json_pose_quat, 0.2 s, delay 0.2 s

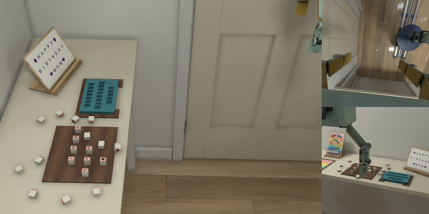R 210 -629 319, 0 0 -100, 0 100 0, 176. Base. Camera 618 424 1035, 1 -71 -70, -100 -2 1
{"arm": {"position": [0.210, -0.629, 0.319], "rotation": [0.002, 0.000, 1.000, 0.000], "gripper": 0.176}, "base": [0.000, 0.000, 0.000]}

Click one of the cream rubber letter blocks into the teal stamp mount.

{"arm": {"position": [0.211, -0.629, 0.318], "rotation": [0.000, 0.000, 1.000, 0.000]}, "base": [0.077, 0.000, 0.000]}
